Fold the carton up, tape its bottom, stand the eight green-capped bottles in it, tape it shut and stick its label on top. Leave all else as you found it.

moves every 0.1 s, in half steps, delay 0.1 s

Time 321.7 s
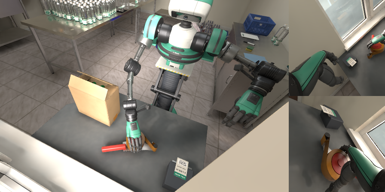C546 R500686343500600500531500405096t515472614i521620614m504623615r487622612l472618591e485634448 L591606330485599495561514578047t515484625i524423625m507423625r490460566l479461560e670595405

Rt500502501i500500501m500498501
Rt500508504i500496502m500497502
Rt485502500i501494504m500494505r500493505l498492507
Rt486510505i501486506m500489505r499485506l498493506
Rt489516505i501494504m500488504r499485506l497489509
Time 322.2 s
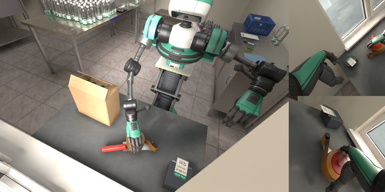C546 R500686343500600500531500405096t512478617i521617617m504619617r487621613l471617593e485634449 L591606330485599495561514578047t515484625i524423625m507423625r490460566l479461560e670595405

Rt494521505i500494504m500486503r500485504l499488508
Rt498532504i499494503m500488503r501484503l500488507
Rt497538503i499485505m500488503r501484502l502488506
Rt496535502m499486502r501484502l503487505
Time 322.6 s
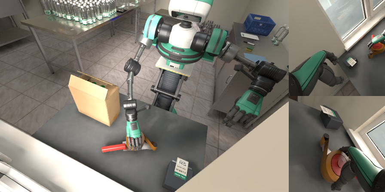C546 R500686343500600499531499405096t500490620i522613620m504608622r487604619l469602604e485634449 L591606330485599495561514578047t515484625i524423625m507423625r490460566l479461560e670595405

Rm499485501l503487504
Rt500533503l503488503
Rt501534504i499490503m500487501r501486501l503487503
Ri499491503m500488501r501487501l504487503
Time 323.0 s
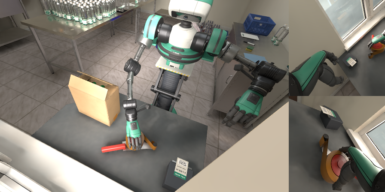C546 R500686343500600499531499405096t497490620i522609622m504606623r486602620l470592607e485635449 L591606330485599495561514578047t515484625i524423625m507423625r490460566l479461560e670595405

Ri498492502m500489501r501488501
hold
R502500502 L494500501
R502472502 L469500511502498504500
